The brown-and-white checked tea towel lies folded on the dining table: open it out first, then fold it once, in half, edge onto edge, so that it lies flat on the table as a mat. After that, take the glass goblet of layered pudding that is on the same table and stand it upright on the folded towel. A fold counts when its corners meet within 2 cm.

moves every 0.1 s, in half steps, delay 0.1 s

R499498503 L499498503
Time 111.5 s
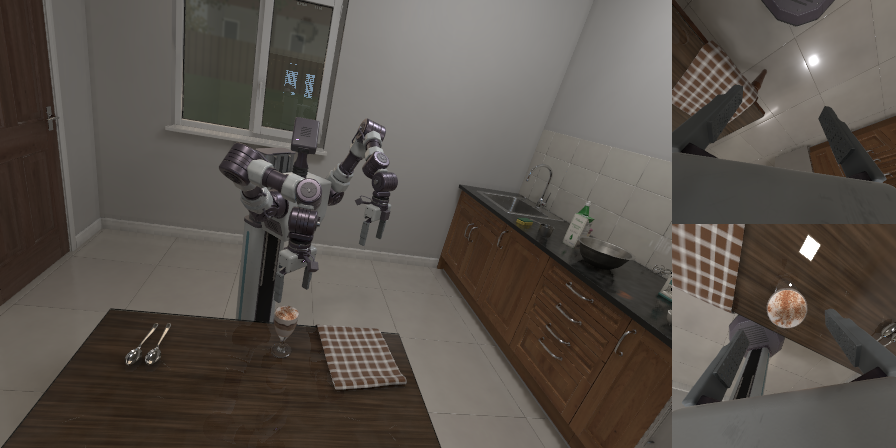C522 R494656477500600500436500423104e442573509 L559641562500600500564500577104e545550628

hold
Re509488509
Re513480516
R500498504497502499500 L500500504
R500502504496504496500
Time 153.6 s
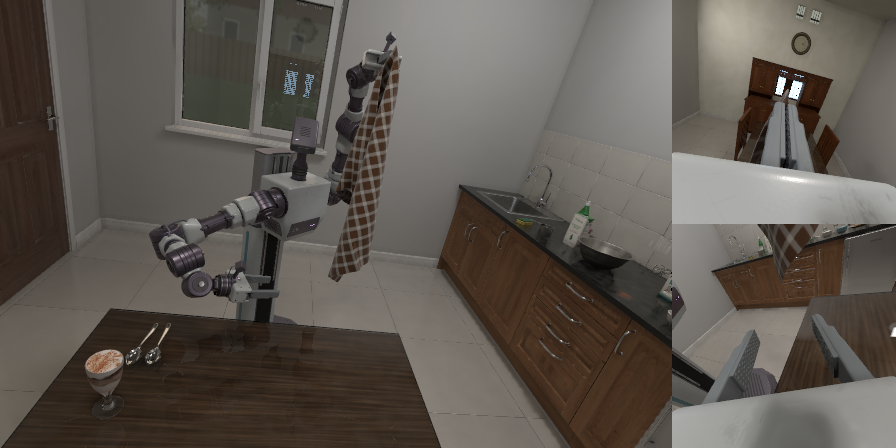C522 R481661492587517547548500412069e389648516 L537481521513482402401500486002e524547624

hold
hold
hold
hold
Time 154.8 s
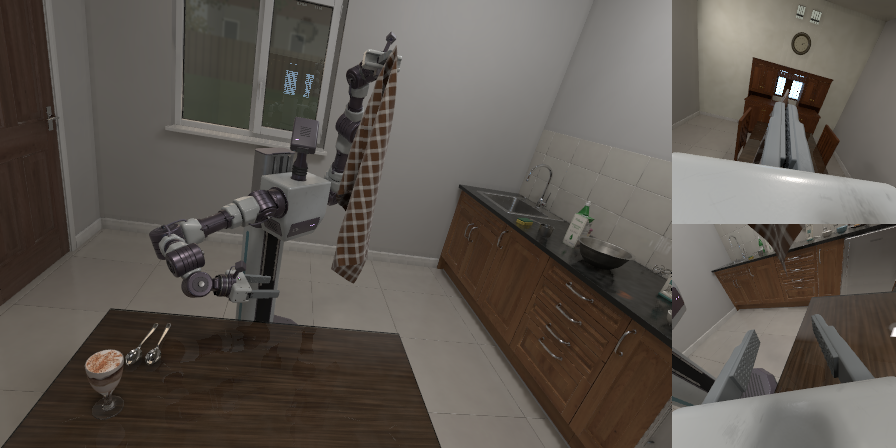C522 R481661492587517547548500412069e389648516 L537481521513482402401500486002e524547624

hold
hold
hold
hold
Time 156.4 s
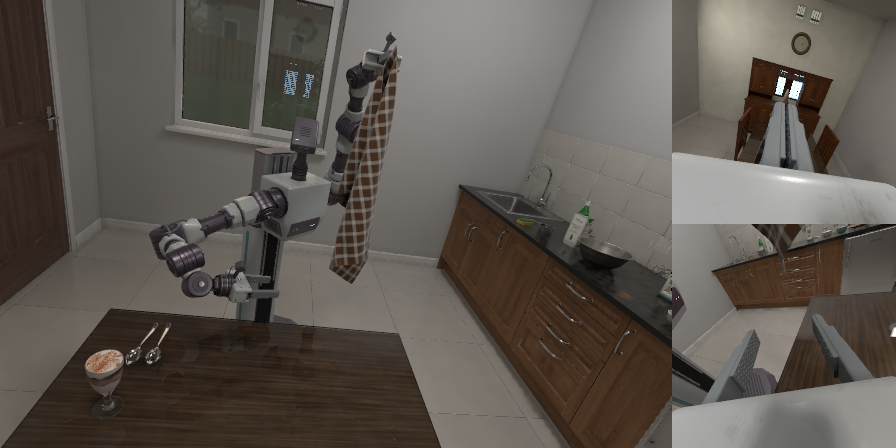C522 R481661492587517547548500412069e389648516 L537481521513482402401500486002e524547624

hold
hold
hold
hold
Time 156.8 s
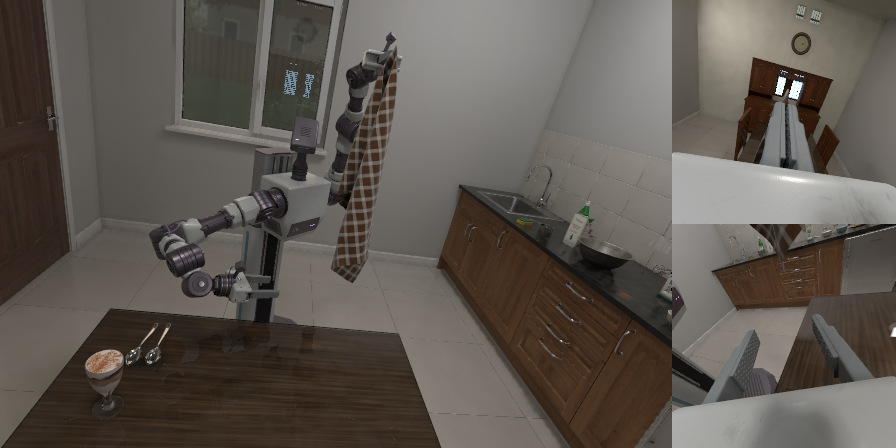C522 R481661492587517547548500412069e389648516 L537481521513482402401500486002e524547624

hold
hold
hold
R509498509501500497500
R523498515502500495496
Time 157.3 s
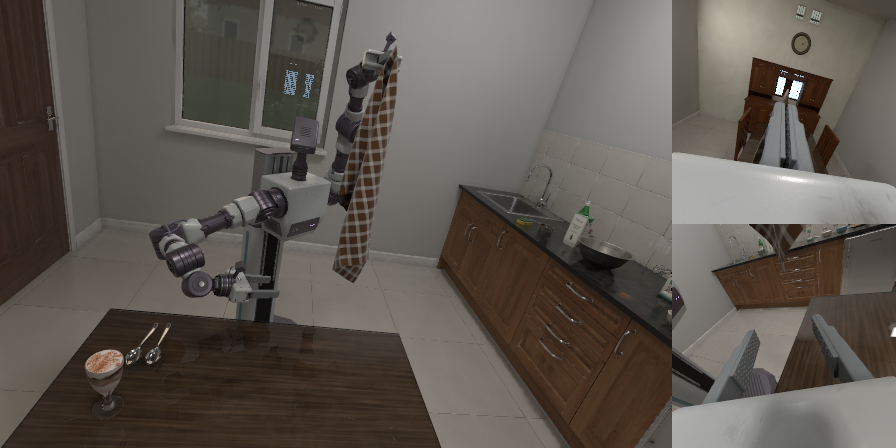C522 R481661492587517547548500412069e389648516 L537481521513482402401500486002e524547624

R541498524504498491500
R556496532507498487495
R572498542510500484500 L500500504
R584496547512500483500
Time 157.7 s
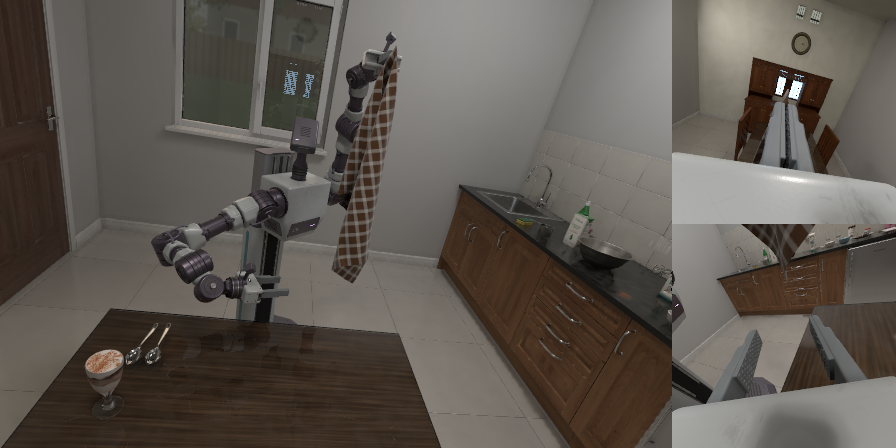C522 R490661496587509549549500413063e391654516 L537481521514482402401500486002e524547624

R589496549511500481500
R591496548511500481495
R589498549513500480500
R589496549513500480497
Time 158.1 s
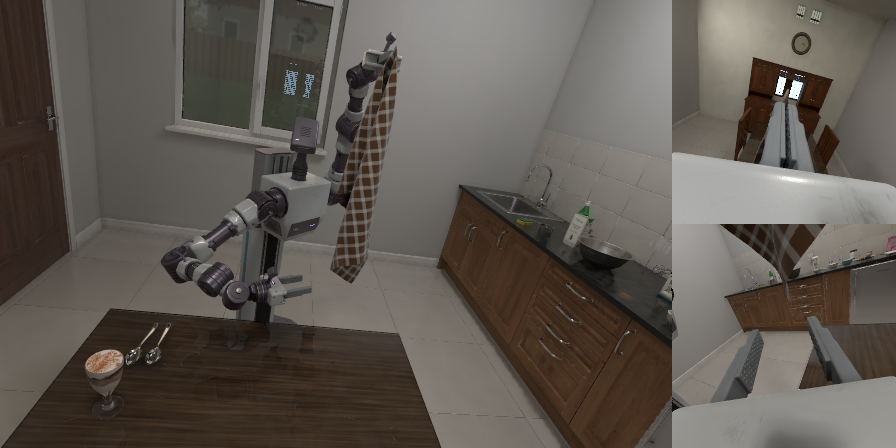C522 R508660505587495549549500413058e399669517 L537481521514482402401500486002e524547624

R589498549512500479500
R587496548511500481496
R581498546510500484500
R575496543507500487496
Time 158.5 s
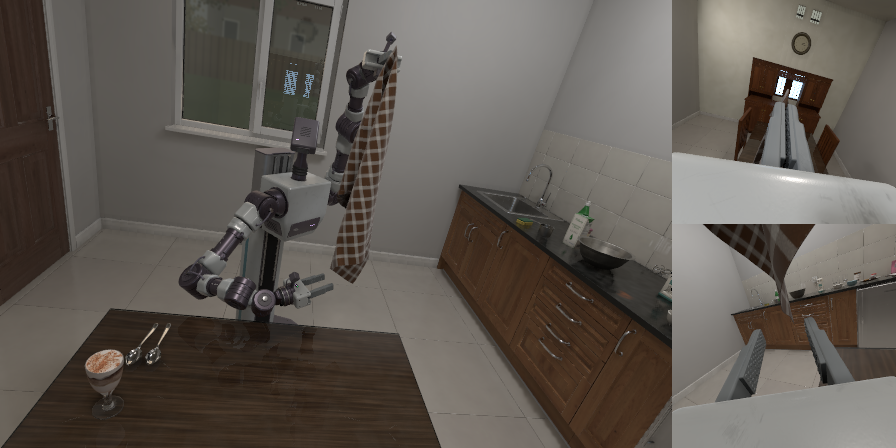C522 R526660514585479549550500414051e413684518 L537481521514482402401500486002e524547624

R567496540504500491500
R561494537502500495497
R555496535
R551494535
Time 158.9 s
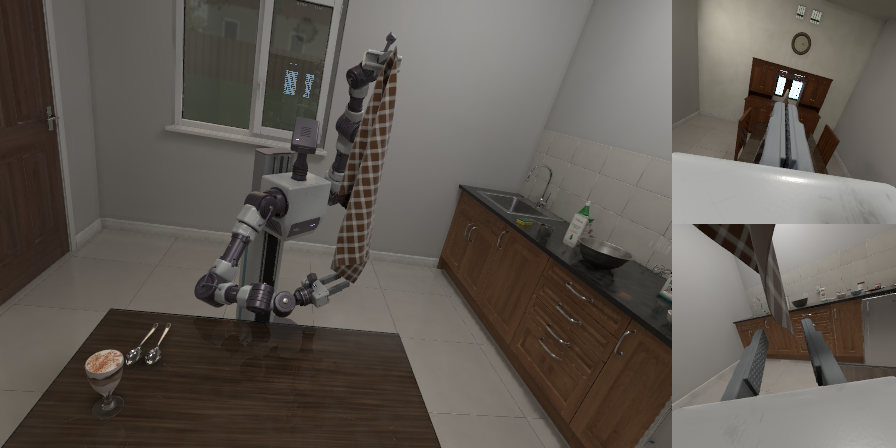C522 R540659521583472549551499414044e426692520 L537481521514482402401500486002e524547624

R545494531
R538494526
R528496520
R518498513
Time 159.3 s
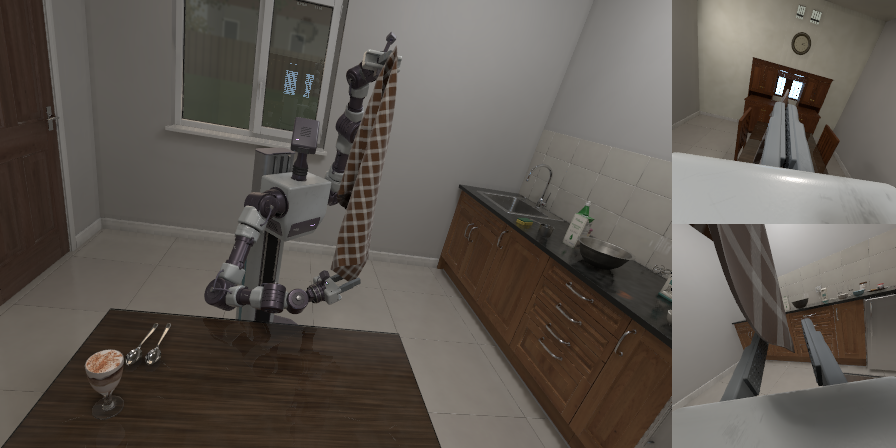C522 R549658526583473549551500414044e434695520 L537481521514482402401500486002e524547624

R507498510
hold
R499498503
hold
R501498502500500500460
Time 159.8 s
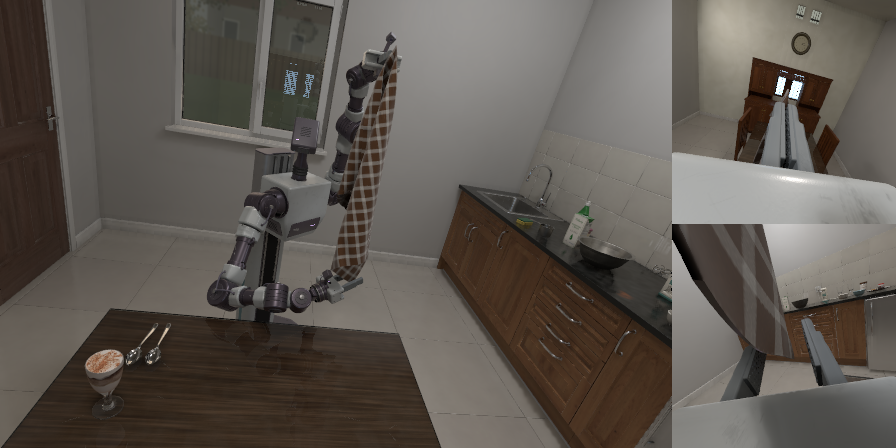C522 R551658527583473549550500414044e436695520 L537481521513482402401500486002e524547624

R499498503500500500460
R499498503500500500460
R499498503500500500462
hold
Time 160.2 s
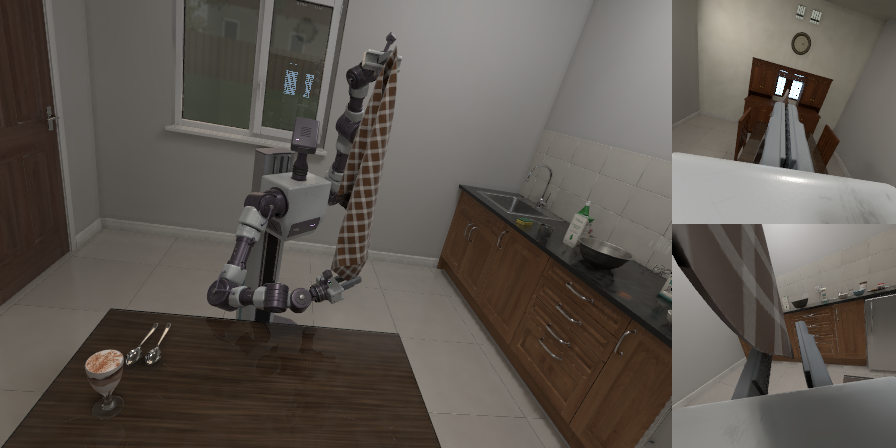C522 R551658527583473549550500414026e436695520 L537481521513482402401500486002e524547624

hold
hold
hold
hold
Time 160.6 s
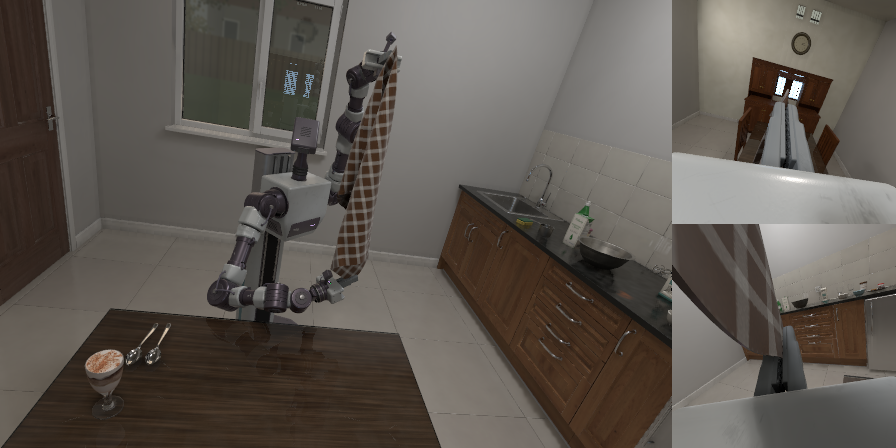C522 R551658527583472549550500414002e436695520 L537481521513482402401500486002e524547624

hold
hold
hold
hold
R494496496500504500500 L502502504
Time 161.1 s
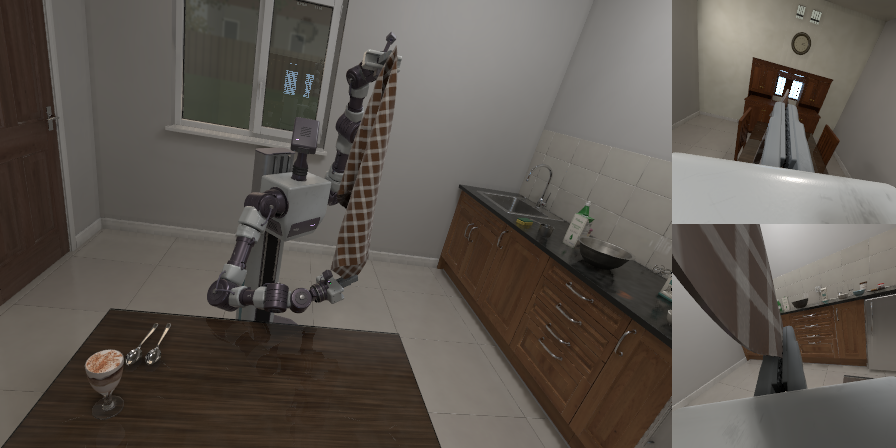C522 R551658527583472549550500414002e436695520 L537481521513482402401500486002e524547624

R487494488501506502500 L507504501
R479492477501512502500 L515510499500498500500
R473488464501516502500 L519514497502498499500
R465486453502520504500 L526518494503498501500
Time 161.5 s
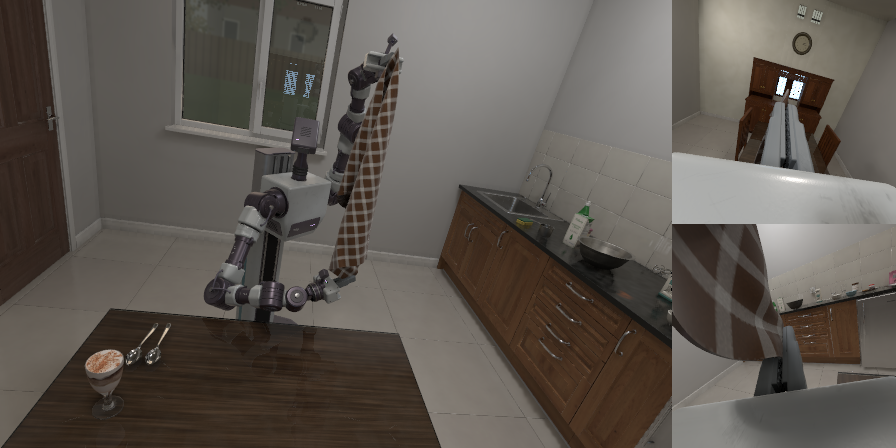C522 R548657523586473544545501411002e433695521 L539483520514483403401500485002e526547625

R455482442503524505500 L531520491503498501500
R445478429503530505500 L538526487503496501500
R436476418505534506500 L545530487505494502500
R430472405505538506500 L551536486505494502500
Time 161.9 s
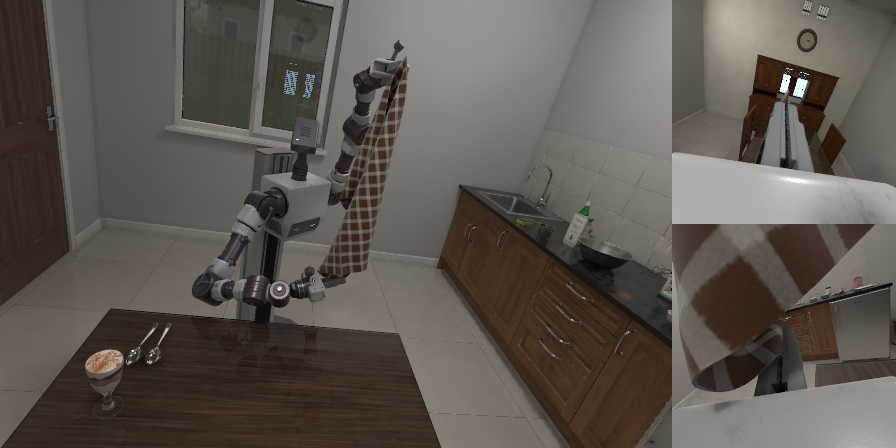C522 R538654510593476527529504404002e422693523 L545487517516485403401500483002e531548624

R422470398504542507500 L554540482505494502500
R419466395504544509500 L557544480505494502500
R419464395504544509500 L559550479505494502500
R419462395506544508500 L556556483505494502500
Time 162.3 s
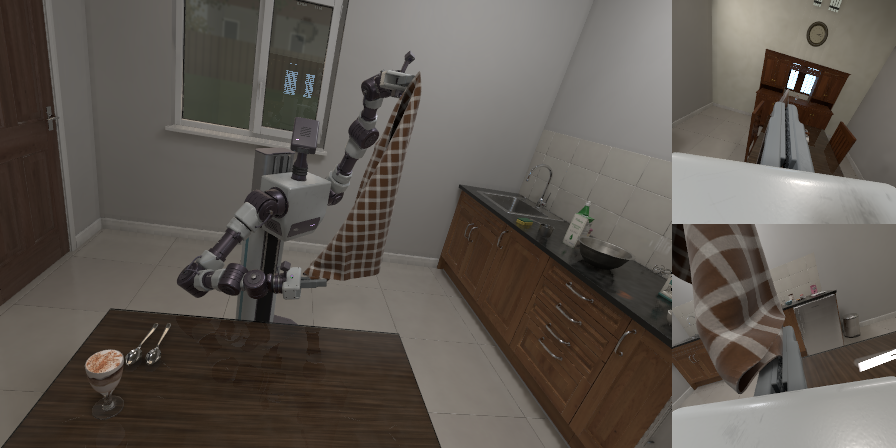C522 R522648490598481499501508400002e408689527 L556496512521489403402499479002e537550623

R419460397505544506500 L556560483505496502500
R419454395504544507500 L556566483505496502500
R417452396504542509500 L555572481505494502500
R417450396504542509500 L555580481505494502500
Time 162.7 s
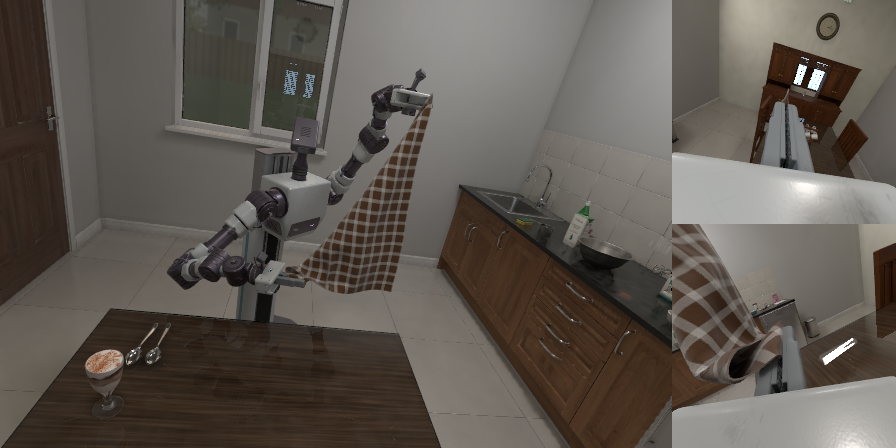C522 R505640470595486470472511405002e399683528 L568508507524493403403499476002e549554623

R416448399504544509500 L555582481505494502500
R416446399504544507500 L554586482505496502500
R417444401506542508500 L554590482505496502500
R417444401506542508500 L553594480505494502500
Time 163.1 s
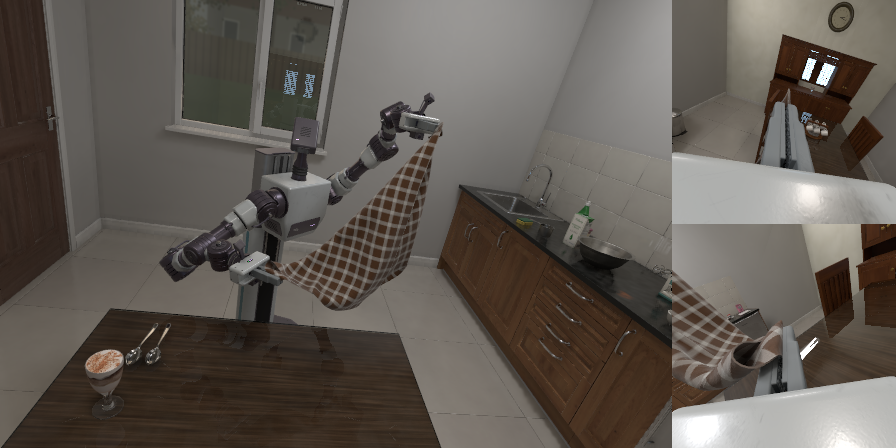C522 R488630450583493445446511417002e394674525 L578525502528497404404499472002e560560623

R419444402504544509500 L551594477505494502500
R419446402504546509500 L545598473507494501500
R422446403504546509500 L541600470505494502500
R426446405504546509500 L538604468505494502500
